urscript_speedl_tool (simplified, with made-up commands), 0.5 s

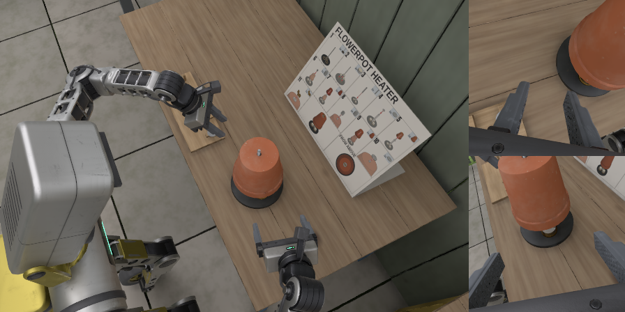R 81 881 250, -14 57 81, 99 0 17, 104. L -65 921 549, 56 83 -6, -10 -1 -100, 41. Base. Camera 1079, -3 90 44, 100 3 0

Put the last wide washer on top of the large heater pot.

right: speedl(in_tool([0.000, 0.000, 0.000, 0.00, 0.00, 0.00]), a=5)
right: rq_move(15)
left: speedl(in_tool([-0.129, -0.097, 0.072, 0.14, -0.52, -0.26]), a=5)
left: rq_move(161)
set_base([0.000, 0.000, 0.000])
